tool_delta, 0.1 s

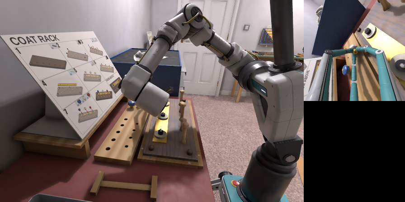R -6 318 672, -5 44 90, 2 90 -44, 10, tips 0 -9 199, 13 5 199, -10 4 199. Base. Camera 362, 1 42 91, 100 -3 0

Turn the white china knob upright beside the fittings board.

R499504506498500500490t500506499i488500497m510500497 B500500500
